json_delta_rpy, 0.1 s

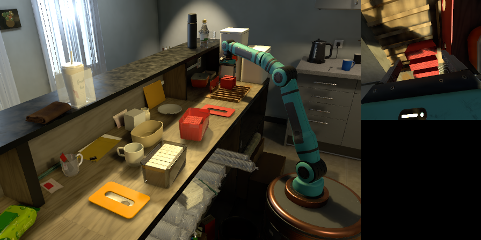R 773 -430 139, 0 0 -100, 100 -1 0, 102. Base. Camera 90 1648 774, 42 -80 -43, -89 -46 -2

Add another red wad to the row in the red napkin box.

{"arm": {"position": {"x": -0.4, "y": 1.4, "z": 0.0}}}
